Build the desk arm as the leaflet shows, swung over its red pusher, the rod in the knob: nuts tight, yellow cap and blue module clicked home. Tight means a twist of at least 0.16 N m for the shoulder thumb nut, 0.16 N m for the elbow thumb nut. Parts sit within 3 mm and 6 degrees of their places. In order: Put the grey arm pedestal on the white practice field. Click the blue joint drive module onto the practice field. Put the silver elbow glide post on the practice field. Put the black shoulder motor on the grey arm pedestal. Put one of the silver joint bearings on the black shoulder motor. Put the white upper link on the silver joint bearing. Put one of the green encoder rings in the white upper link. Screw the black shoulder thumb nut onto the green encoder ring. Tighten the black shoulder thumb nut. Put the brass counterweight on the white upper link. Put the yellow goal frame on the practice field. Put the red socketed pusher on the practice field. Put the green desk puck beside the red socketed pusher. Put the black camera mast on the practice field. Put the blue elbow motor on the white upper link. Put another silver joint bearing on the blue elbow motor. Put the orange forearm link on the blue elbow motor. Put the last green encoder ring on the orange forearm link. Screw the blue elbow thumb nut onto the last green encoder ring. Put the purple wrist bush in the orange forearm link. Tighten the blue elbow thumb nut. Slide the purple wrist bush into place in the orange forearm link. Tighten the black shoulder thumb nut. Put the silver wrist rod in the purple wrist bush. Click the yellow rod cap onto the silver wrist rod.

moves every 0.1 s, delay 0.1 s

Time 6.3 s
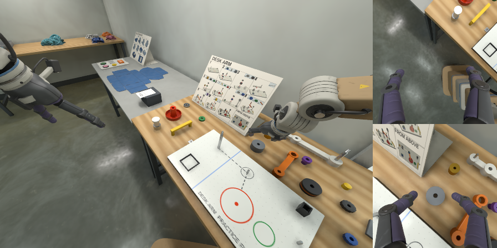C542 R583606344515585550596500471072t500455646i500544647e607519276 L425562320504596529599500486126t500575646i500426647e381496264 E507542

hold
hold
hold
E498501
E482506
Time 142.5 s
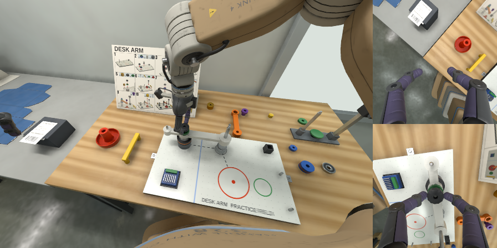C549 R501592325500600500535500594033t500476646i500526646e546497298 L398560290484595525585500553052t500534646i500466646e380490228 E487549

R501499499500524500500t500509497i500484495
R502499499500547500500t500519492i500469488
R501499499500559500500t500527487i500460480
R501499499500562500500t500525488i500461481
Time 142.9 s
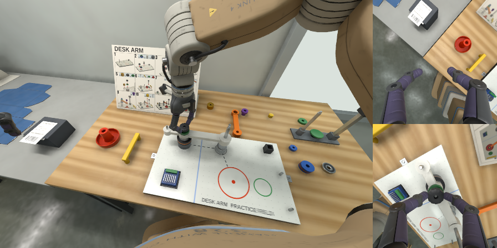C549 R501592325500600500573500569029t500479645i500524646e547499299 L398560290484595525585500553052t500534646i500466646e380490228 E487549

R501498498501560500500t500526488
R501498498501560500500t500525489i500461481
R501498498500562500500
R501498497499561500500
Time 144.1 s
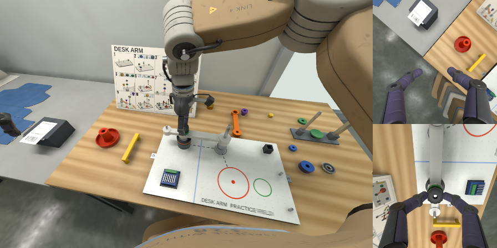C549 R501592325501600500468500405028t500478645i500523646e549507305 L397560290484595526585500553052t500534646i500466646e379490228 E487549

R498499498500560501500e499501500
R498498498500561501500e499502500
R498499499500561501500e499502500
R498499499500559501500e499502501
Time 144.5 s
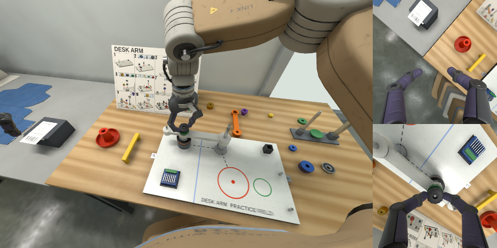C549 R501592325500600500406500465028t500478645i500522646e549507305 L397560290484595525585500553052t500534646i500466646e379490228 E487549

R498498499500548501500e498500500
R499499500500538501500
R499499500500531501500e499501500
R499498500500530501500
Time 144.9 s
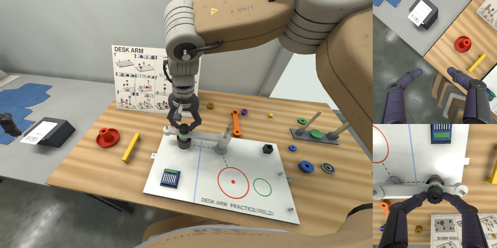C549 R501593325500600499405500530028t500478645i500522646e550507306 L397560291484595525585500553052t500534646i500466646e379490228 E487549

R499498500501530500500e498500499
R499499500501531500500t500527488i500464482
R500498500501532500500
R500498500500530501500
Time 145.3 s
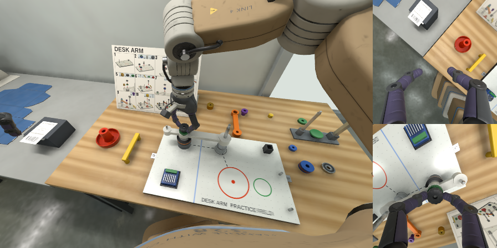C549 R500592325500600500426500567027t500478645i500522646e550507306 L397560291484595525585500553052t500534646i500466646e379490229 E487549

R502498502500520501500e500501501
hold
hold
hold
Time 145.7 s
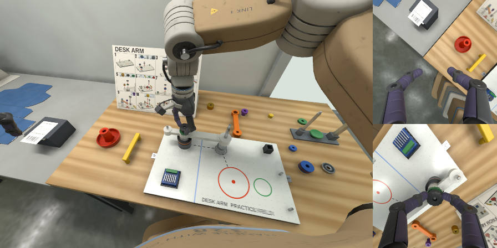C549 R500593325499600499443500582026t500478645i500521646e550509306 L398560291484595526585499553052t500534646i500466646e380490229 E487549

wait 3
Rt500515495i500481493
Rt500499500i500499500
Rt500498500i500502500
Rt500496500i500504500
R503499500t500492500i500509500
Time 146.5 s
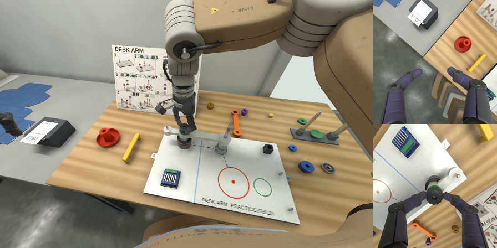C549 R501592325499600499443500582032t500475646i500524646e551508306 L398560291484595525585500553052t500534646i500466646e380490229 E487549

Rt500491500i500510500
Ri500507500
Rt500497500
hold
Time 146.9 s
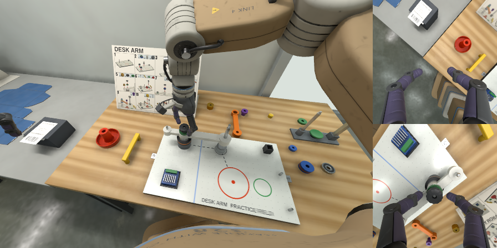C549 R501592325499600500444500583050t500466646i500533646e551508306 L398560290484595525585500553052t500534646i500466646e379490228 E487549

Rt500501500
R501494499
R501485499500499500500e497488493
R506478498500494500500t500499500i500501500e503481491
R513478497499486501500e513482494
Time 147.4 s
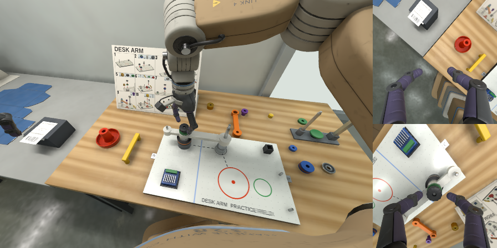C549 R501589325499600500443500582049t500467646i500533646e550506305 L398560290484595525585500553052t500534646i500466646e379490228 E487549

R523481498498478502500e523485498
R531485499497471503500e530487499
R535489499496468502500
R536493500496466502500
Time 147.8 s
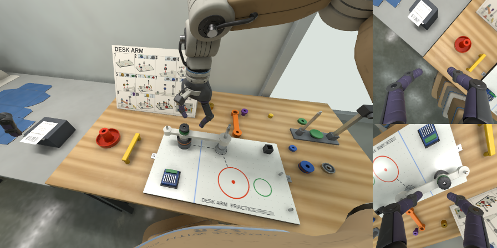C549 R511582325496600497418499557051t500466646i500533646e560499303 L398560291484595525585500553052t500534646i500466646e379490228 E487549

R534496501496466501500
R531498503495466501500
R530498505495466500500
R528500505495466500500
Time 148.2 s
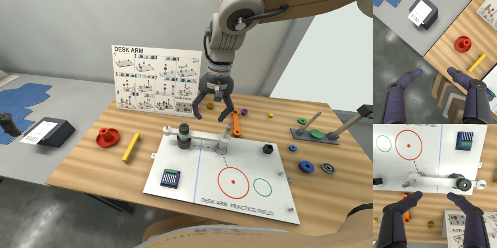C549 R524580325498599489401499511051t500466646i500533646e570496302 L397560290484595525585500553052t500534646i500466646e379490228 E487549

R527501506496466499500
R526502508496465499500
R524502510496465498500e486502501
R522503511497466497500e484505503
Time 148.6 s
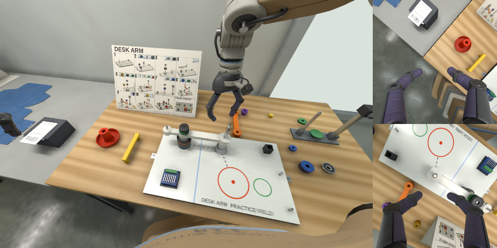C549 R535581328506598483407499462051t500466646i500533646e570494301 L397560290484595525585500553052t500534646i500466646e379490228 E487549

R521505512497465497500
R520505514497465497500e480506502
R517505516498466496500e479507502
R514507517498466496500e480509503
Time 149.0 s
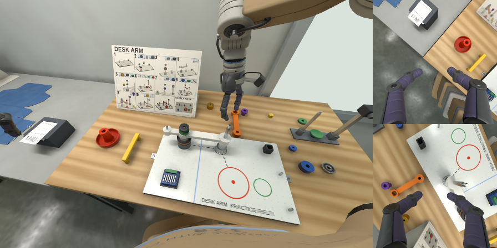C549 R544583334518597484437499423051t500466646i500533646e564495302 L397560290484595525585500553052t500534646i500466646e379490228 E487549

R512507518499465496500e481509503
R510508519499465495500e484512504
R507508520500466495500e488511504
R505508521500466495500e491511504
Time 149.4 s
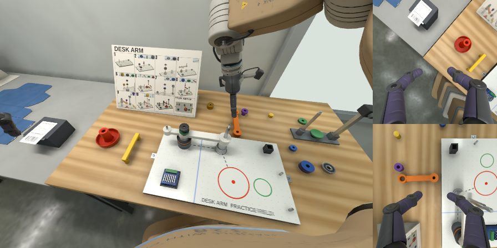C549 R549587343530595493481499402051t500466646i500533646e557499303 L398560290484595526585500553052t500534646i500466646e379490228 E487549

R503508521501465496500e495510505
R501508521501465496500e499509505
R499508521502466496500e504510506
R497509521503466496500e507510507
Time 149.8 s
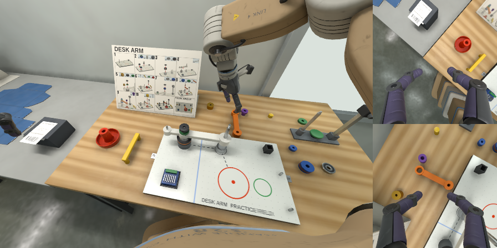C549 R550591353535593510531499405051t500466646i500534646e556503305 L398560290484595526585500553052t500534646i500466646e379490228 E487549

R496509522503466497500e511511508
R494509522503466497500e515512508
R494509522504466497500e518514509
R492509523504466498500e520513508
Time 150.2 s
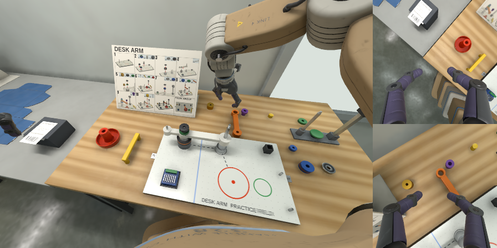C549 R547595363530591530573498432051t500466646i500534646e560507308 L398560290484595525585500553052t500534646i500466646e379490228 E487549

R491509524505466499500e523516509
R489511525505466499500e526521509
R487512526505466500500e526525509
R486513527505466500500e522526508
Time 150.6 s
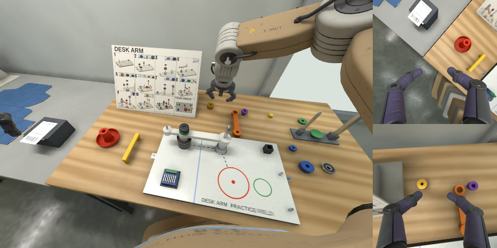C549 R542600374514588546597499474051t500466646i500534646e569513311 L397560290484595526585499553052t500534646i500466646e379490228 E487549

R487513524505471500500e517522505
R490512517504478501500e513520504
R493508510502486502500e508516503
R498504504501493501500
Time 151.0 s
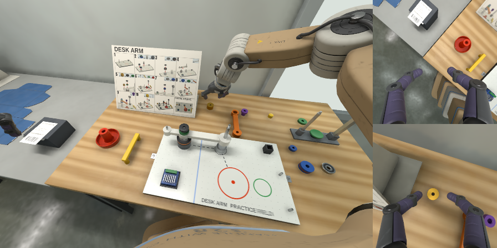C549 R537605383496585552599498511051t500466646i500534646e576522313 L397560290484595525585500553052t500534646i500466646e379490228 E487549

R500500500501498501500
hold
hold
hold
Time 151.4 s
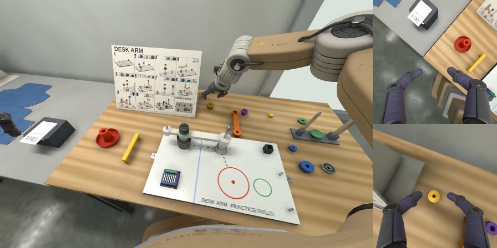C549 R536606384493585552599499514051t500466646i500534646e578524313 L397560290484595525585500553052t500534646i500466646e379490228 E487549

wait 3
R500509498
R500520498499500500500
R501526498
R501525499
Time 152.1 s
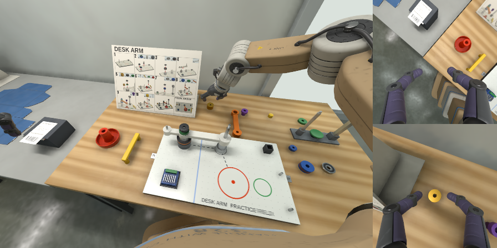C549 R536610384493585552599499514051t500466646i500534646e577526314 L397560290484595525585500553052t500534646i500466646e379490228 E487549

R501520498
R501513499
R501505499
R500501499500500501500
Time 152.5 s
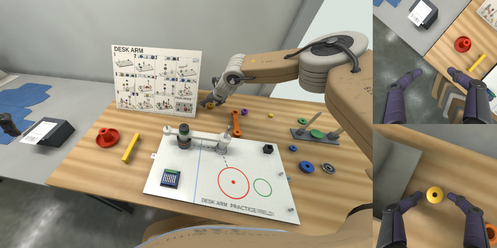C549 R536619384493586551599499514051t500466646i500534646e576532314 L397560290484595525585500553052t500534646i500466646e379490228 E487549

hold
Rt500505500i500496500
hold
Rt500505500
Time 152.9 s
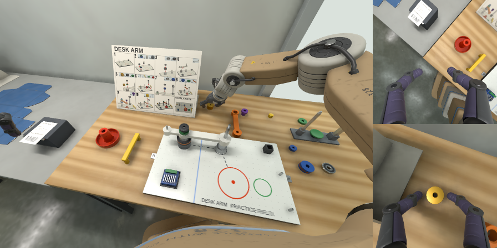C549 R536620384493586551599500514050t500466646i500533646e576533314 L397560290484595525585500553052t500534646i500466646e379490228 E487549

Rt500505500i500496500
Rt500505500i500496500
Rt500505500i500496500
Rt500505500i500496500
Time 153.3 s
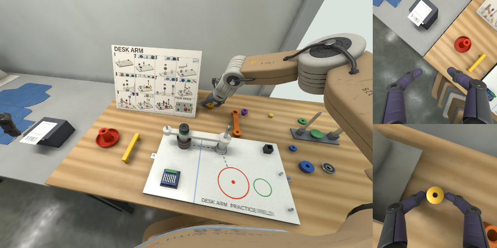C549 R536620384493585551599500514038t500473646i500528646e576533314 L397560290484595525585500553052t500534646i500466646e379490228 E487549

Rt500505500i500496500
Rt500499500i500496500
Rt500504499i500495499
Rt500510497i500486496
Rt500517494i500478492
Rt500517494i500477492
